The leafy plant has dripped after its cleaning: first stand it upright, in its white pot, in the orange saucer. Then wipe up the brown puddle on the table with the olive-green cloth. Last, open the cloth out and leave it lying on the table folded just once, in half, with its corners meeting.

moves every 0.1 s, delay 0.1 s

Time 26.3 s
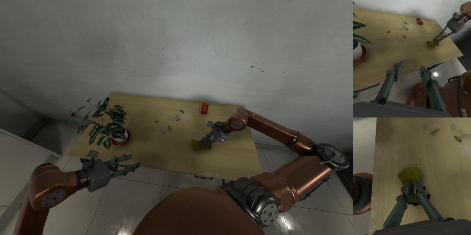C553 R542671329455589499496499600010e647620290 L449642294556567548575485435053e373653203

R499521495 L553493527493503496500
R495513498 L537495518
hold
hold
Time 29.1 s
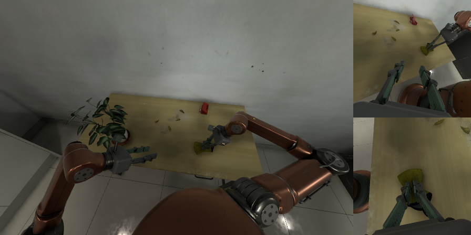C553 R542676327456590498496500600010e648624286 L466639302560568542572477434050e380649226

R497502499
hold
hold
hold
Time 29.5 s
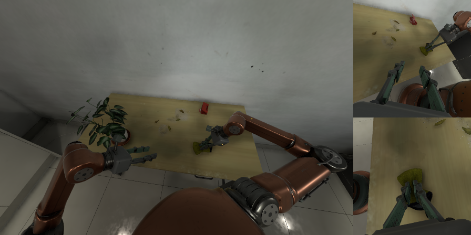C553 R541677327456590498496500600010e647623289 L466640303560568542572477434050e380649226

R500502499500499500539
hold
hold
hold
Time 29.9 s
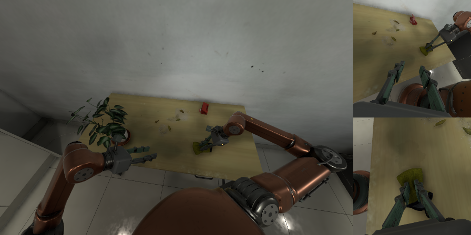C553 R541677327457590498495500600020e647623289 L466640303560568542572477434050e380649226

R500501500
hold
hold
hold
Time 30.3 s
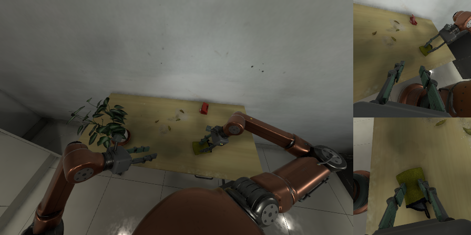C553 R541677327456590498495500600048e647623289 L466639303560568542572477434050e380649226

R503496499 L511498505498501499496
R507487500 L530496515496502498500
R515477501 L547494524493503497493
R524470502500501500500e506501480 L556493528492503497500
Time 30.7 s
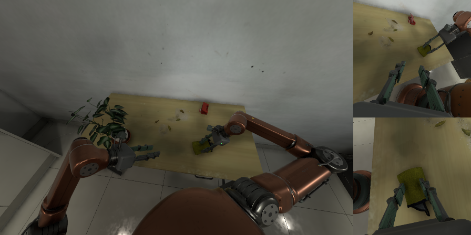C553 R543674327456590498495500600050e648624288 L472639306562569538570474434045e382648230

R536471503500502500496 L557493528492503496497
R549478505500502500500 L557492528493503496500
R559486507500503500493 L557494528493503496496
R563491508499503499500 L558496527493503496500
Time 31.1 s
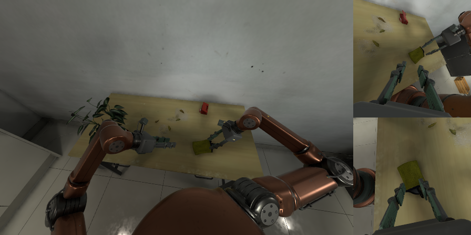C553 R556665329456590499497499600044e650626278 L493636316566569528566464434039e394643250

R564492507499503499497e505504461 L559501523493504496496e547495537
R563492507499502498500 L559505520493504496500
R564493507500503498497 L558511517496504500500
R563493508 L556515513501506507500
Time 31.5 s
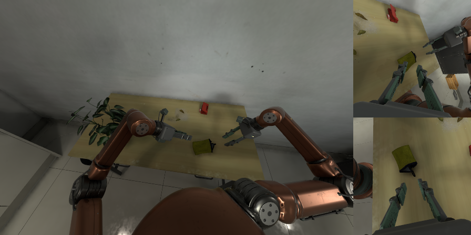C553 R579662332457590500501500600038e652629263 L514637325570569518561455435032e410639264

R557494507500503499500 L553520509507507513500
R547494506 L552525505509508517500
R531496503500502499500 L550530502510508517500
R516498501 L550533500510509517500
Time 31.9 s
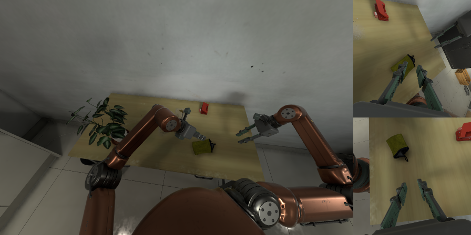C553 R598659334457590502504500600036e653629256 L533645328560578516560469427032e426632274

L549535498510509517500
L549536498509509517500
L544533498508508516500e552487508
L536526498507506513500
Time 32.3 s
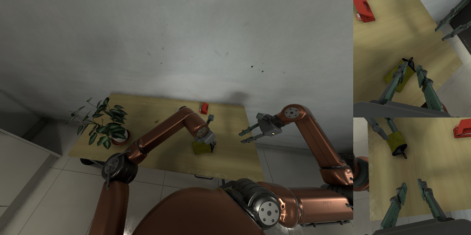C553 R601659334457590502505500600036e653629255 L552658328544588519556490418032e444624280

L523517498505504508500
L511508499503502504500
hold
hold
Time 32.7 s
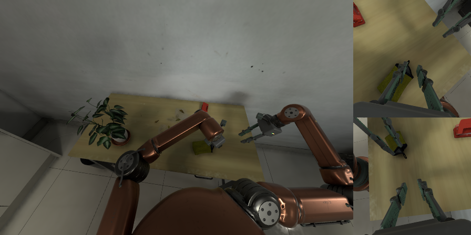C553 R601659334458591502505500600036e653629255 L559664328536591522552500415032e457622281

L500499499
hold
hold
hold
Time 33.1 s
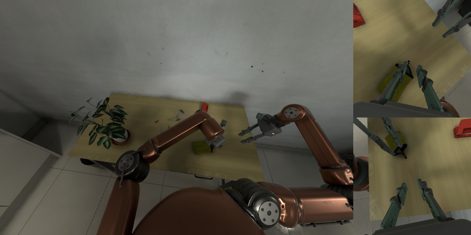C553 R601659334458591502505500600036e653629255 L560664328536591522552500415032e457621281

L500499499
hold
hold
L500505502500504500500
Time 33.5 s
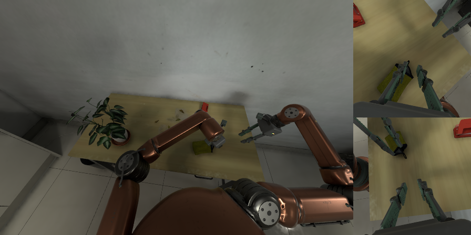C553 R601659334458591502505500600036e653629255 L560664328536591522552500415032e457621281

L501511505500508500500
L503519509500514500500
L504523511500517499500
L503526511500517499500
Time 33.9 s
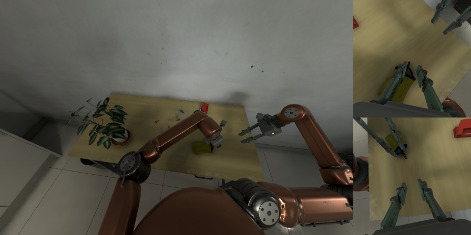C553 R601659334458591502505500600036e653629255 L560669330538591518542500409032e458624281

L502526509500514500500
L502523505500509500500
L501519502
L500512500
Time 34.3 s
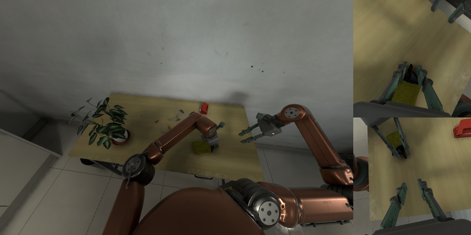C553 R601659334458591502505500600036e653629255 L561678333540591511527499404032e461629280

hold
L499505500500500500490
L499505500500500501490
L500505500500500501490
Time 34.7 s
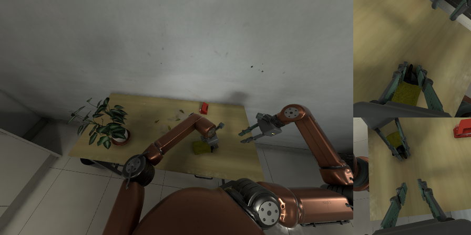C553 R601659334458591502505500600036e653629255 L561679333541590511526500403031e461630280

L500505499500499501490
L499504500500499500490
L499504500500499500490
L499504501500500500493
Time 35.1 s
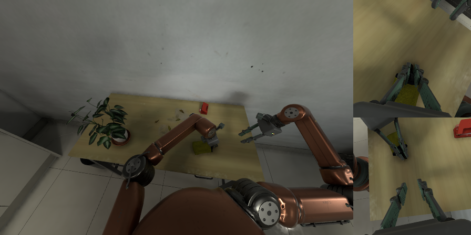C553 R601659334458591502505500600036e653629255 L562679333541590511527500404010e461630280

L499503500500500501495
hold
hold
hold
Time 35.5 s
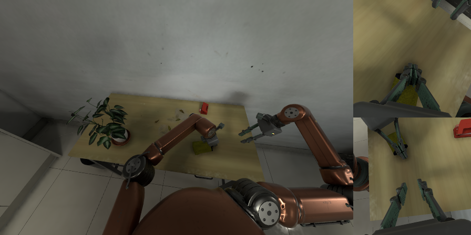C553 R601659334458591502505500600036e653629255 L561679333541591511526500404003e461630280

hold
hold
hold
hold
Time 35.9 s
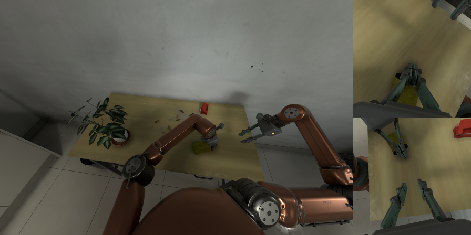C553 R601659334458591502505500600036e653629255 L561679333541591511526500404003e461630280

hold
hold
hold
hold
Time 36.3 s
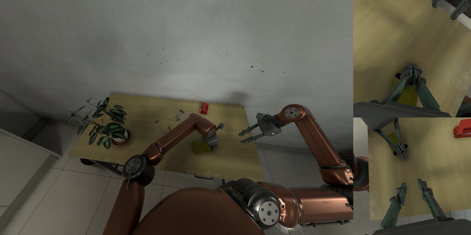C553 R601659334458591502505500600036e653629255 L561679333541591511526500404003e461630280

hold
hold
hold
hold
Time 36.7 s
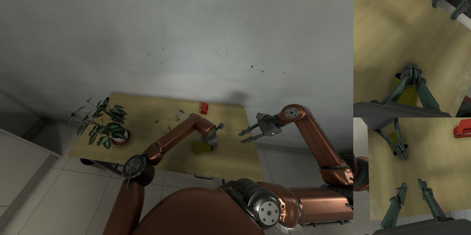C553 R601659334458591502505500600036e653629255 L561679333541591511526500404003e461630280

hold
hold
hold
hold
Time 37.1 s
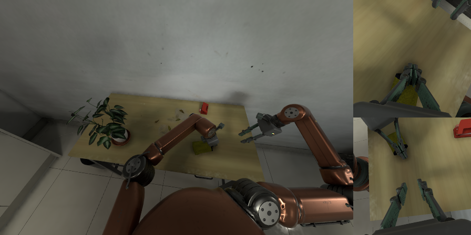C553 R601659334458591502505500600036e653629255 L561679333541591511526500404003e461630280

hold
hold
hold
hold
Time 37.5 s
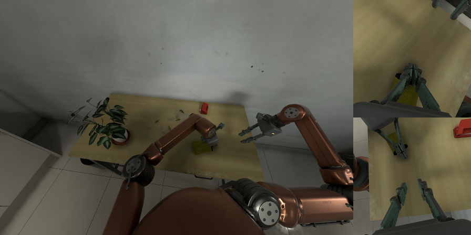C553 R601659334458591502505500600036e653629255 L561679333541591511526500404003e461630280

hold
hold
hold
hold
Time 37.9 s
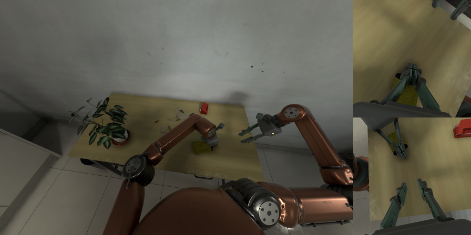C553 R601659334458591502505500600036e653629255 L561679333541591511526500404003e461630280

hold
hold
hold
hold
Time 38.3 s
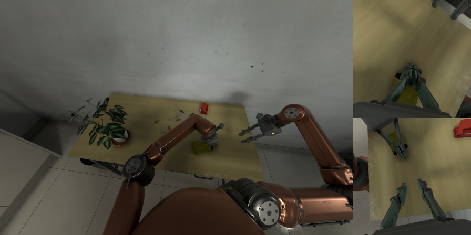C553 R601659334458591502505500600036e653629255 L561679333541591511526500404003e461630280

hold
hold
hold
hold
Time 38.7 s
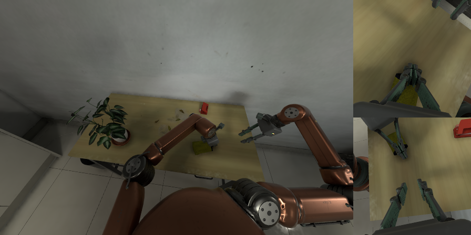C553 R601659334458591502505500600036e653629255 L561679333541591511526500404003e461630280

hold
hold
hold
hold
